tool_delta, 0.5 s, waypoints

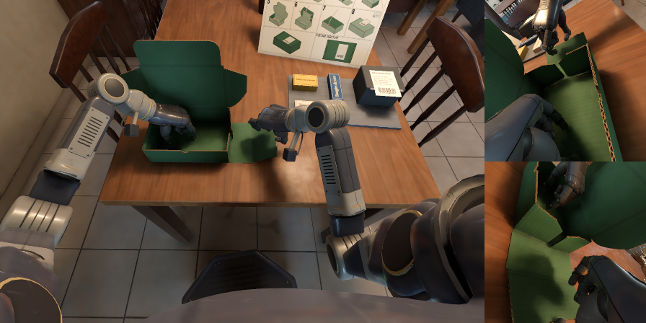R 76 551 407, 3 97 24, -86 -10 50, 32, tips 15 15 108, 16 79 108, 6 43 75, -10 41 66, -22 39 60. L -182 560 396, 4 100 -7, -94 1 -34, 24, tips 15 -20 124, 15 -73 126, 7 -44 74, -10 -40 66, -21 -39 59. Base. Head -9 60. Camera 1338, 0 87 50, 100 0 0

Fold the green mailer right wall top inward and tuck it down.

R525547472496503481496t503503498i500500500m500500500r500500500l500500499 L499501512502501500501t498500501i500501500m500500500r500501500l500500500 B500500500
